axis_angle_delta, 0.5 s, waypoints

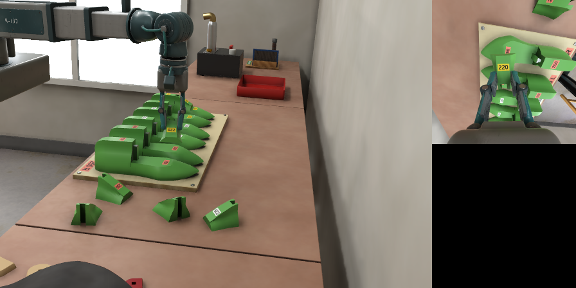R 661 -196 138, 0 0 -100, -98 -18 0, 26. Camera 907 -1310 493, -11 94 -33, 99 14 5

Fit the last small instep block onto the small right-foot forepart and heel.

position: -3.4 16.3 1.7; rotation: 0.01 0.00 1.00 36.6; gripper: 0.1
